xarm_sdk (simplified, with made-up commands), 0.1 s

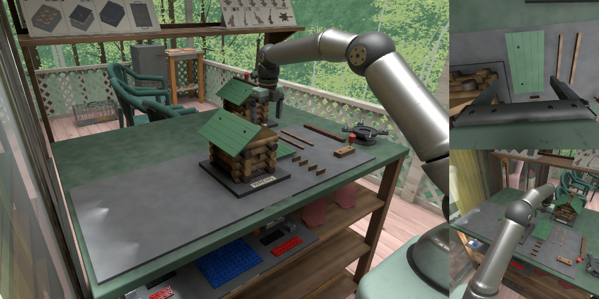R 693 -38 137, 0 -3 -100, 0 -100 3, 110. Camera -55 643 504, 75 -50 -44, -55 -83 0
arm.set_servo_cartesian([692.6, -38.3, 136.9, 178.4, -0.3, 0.2])
arm.set_gripper_position(850)

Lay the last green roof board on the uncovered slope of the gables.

arm.set_servo_cartesian([695.3, -45.2, 87.9, 179.5, -0.4, 0.2])
